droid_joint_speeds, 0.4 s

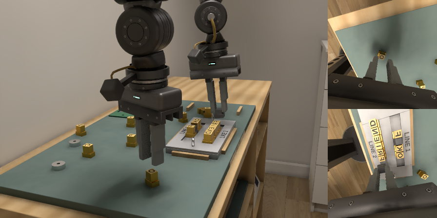R joints 105 0 -113 113 -61 11 -73, 384 -20 85, -12 -1 -99, 99 7 -12, 15. L joints 108 37 -125 127 -62 -2 -117, 418 266 71, 0 -1 -100, 93 -38 0, 23. Torso joints 740. Base. Camera 165 732 307, 42 -86 -28, -90 -43 -3

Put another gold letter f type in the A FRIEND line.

[0.00, -0.01, 0.00, -0.01, 0.00, 0.00, 0.00, 1.00, 0.00, 0.05, -0.01, -0.01, 0.00, -0.01, -0.22, 0.79, 0.000, 0.000, 0.000, 0.000]
